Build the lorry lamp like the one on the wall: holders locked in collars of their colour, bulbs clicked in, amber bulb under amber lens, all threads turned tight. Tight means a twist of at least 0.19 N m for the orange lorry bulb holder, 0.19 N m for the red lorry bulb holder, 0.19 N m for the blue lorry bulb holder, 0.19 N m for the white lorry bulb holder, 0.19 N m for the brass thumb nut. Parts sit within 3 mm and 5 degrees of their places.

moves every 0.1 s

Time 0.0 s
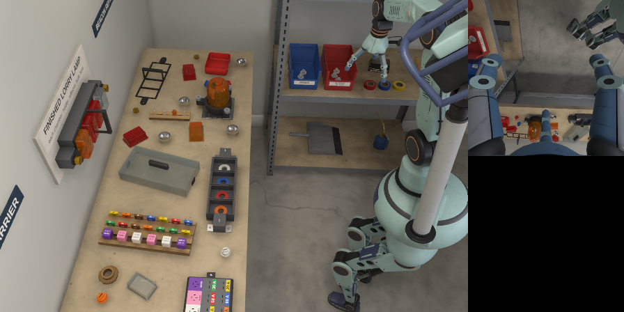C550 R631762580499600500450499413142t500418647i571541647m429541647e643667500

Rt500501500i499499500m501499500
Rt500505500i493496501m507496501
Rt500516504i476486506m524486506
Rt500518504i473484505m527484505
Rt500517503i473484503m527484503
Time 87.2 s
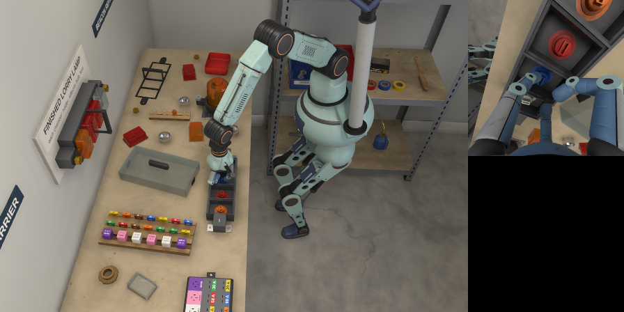C550 R490824494502600501400502504022t500481654i517510608m484509609e532702538

R483506498499506502500t500521492
R484505499499504502500t500526490
R483505499499503502500t500531488
Rt500535486
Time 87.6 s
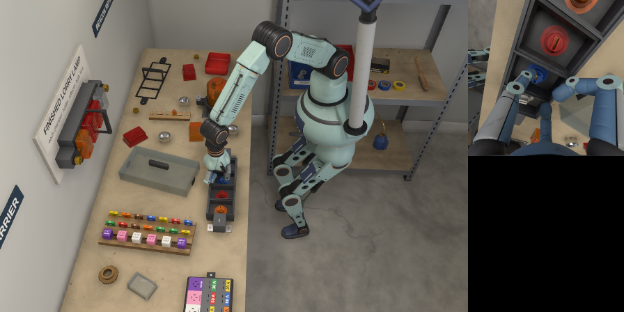C550 R487824494503600501400503509028t500472656i517510608m484509609e531703539

Rt500540484
Rt500543481
Rt500545480
R487505499500501504500t500548477
Rt500549476
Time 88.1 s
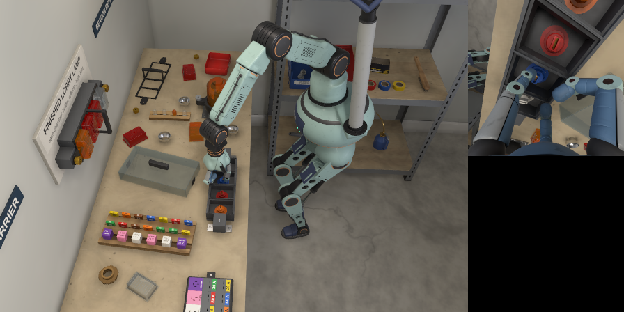C550 R487824494504600501400504509027t500473656i517510608m484509609e531703539

Rt500550474
Rt500550473
Rt500550472
R483504499499501504500
R481504500499502504500t500549472
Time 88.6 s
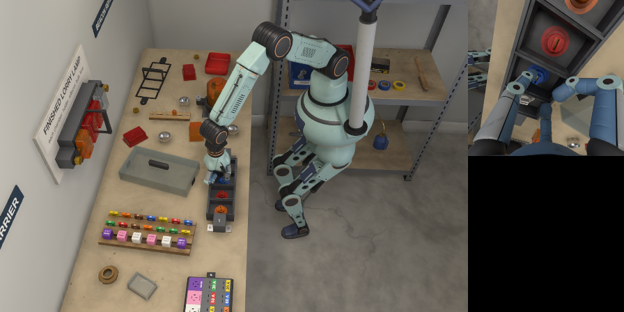C550 R488824494504600501401504510026t500474656i517510608m484509609e530704538

R481504500
Rt500550471
R482504500
Rt500550472
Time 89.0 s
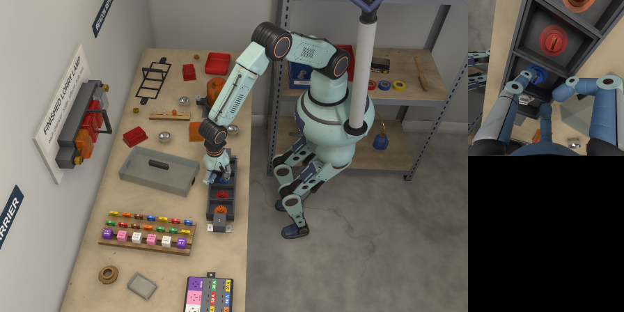C550 R487824494505600501401505511028t500472656i517510608m484509609e530704539

hold
Rt500551471
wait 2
R494504499
R505504497
R511503496t500548471
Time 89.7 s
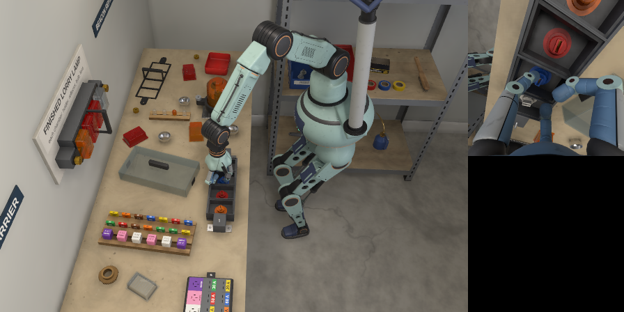C550 R490824494504600501401504511021t500482653i517510608m484509609e532702538

R513500496
R508495497t500534475
R503490498t500526478
R501484500t500506496
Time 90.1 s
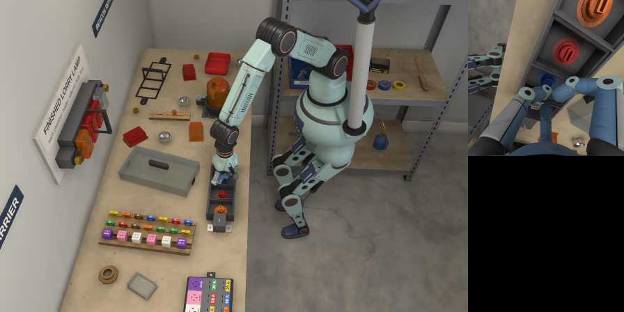C550 R494823493501600500401501512024t500522628i517510608m484509609e535699538

R501479504500499501500t500486515
R500478519500494500500t500482517
R499482536500488500500t500484512
R499492545500485500500t500490506
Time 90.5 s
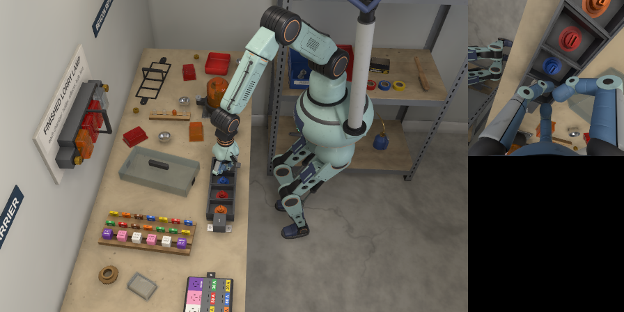C550 R495815501500600500400500502013t500505644i517510608m484509609e538691545

R499502546501485500500
R499512533501491500500
R499516517
R499512507
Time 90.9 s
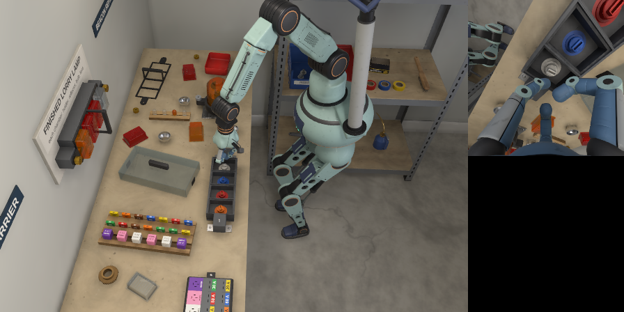C550 R494818515500600500401500488009t500500647i517510608m484509609e537689551

hold
hold
hold
hold
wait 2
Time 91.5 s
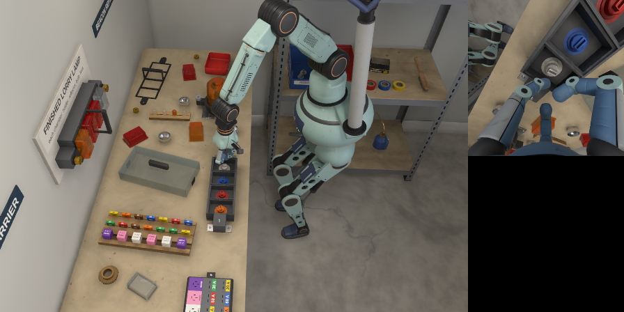C550 R494819515500600501401500489009t500500647i517510608m484509609e536689551

R500504500500494500500
R500508500500488499500
R499510501500487499500
R498510501499488500500
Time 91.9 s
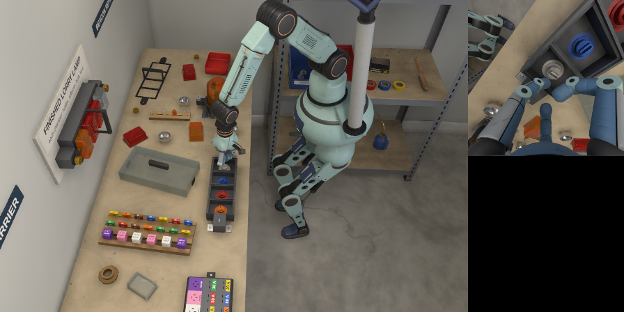C550 R494822516501600501403501475009t500500647i517510608m484509609e535691550

R499510500
R500509500500498500500
R500506499
hold
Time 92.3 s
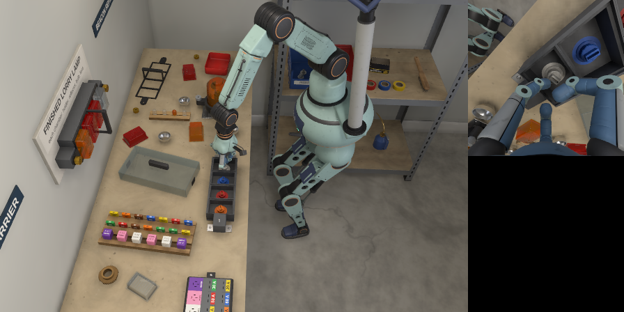C550 R494825516501600500405501469010t500501646i517510608m484509609e533693549

R501502496500498500500
R502502493500496500500
R503502492500497500500t500498501
R503502492500498500500
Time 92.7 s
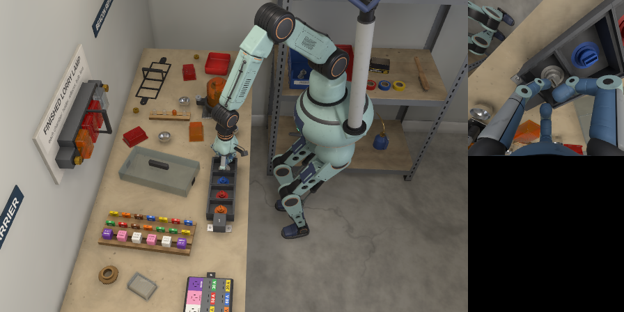C550 R495825514501600500406501465010t500501646i517510608m484509609e534693548

R502502492500497500500t500498501
R500502491t500498501
R499502492
R497502493
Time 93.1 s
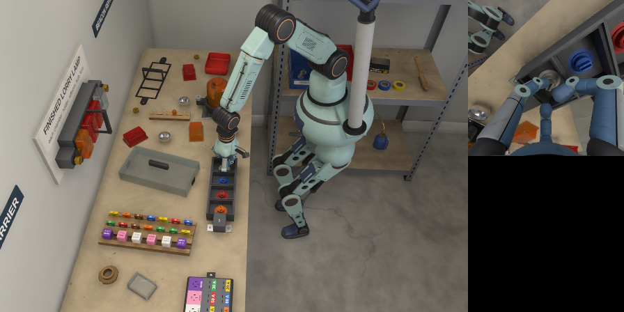C550 R495825512501600501407501463010t500498647i517510608m484509609e534693547

R494502493500503500500
R491502493499507501500t500502500
R489502492499509501500
R488503492499510501500t500505499
